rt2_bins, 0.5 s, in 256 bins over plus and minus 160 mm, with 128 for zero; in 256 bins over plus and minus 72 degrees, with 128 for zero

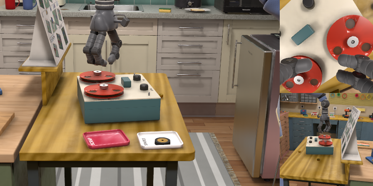R 740 11 163, 0 -1 -100, 32 95 -1, 42, tips 0 -37 164, 15 28 159, -15 28 160. Base. Camera 355 1443 512, 18 -94 -29, -98 -19 2

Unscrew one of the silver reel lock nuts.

0 117 174 117 128 128 65 191 128 132 126 128 128 128 128 129 129 128 128 128
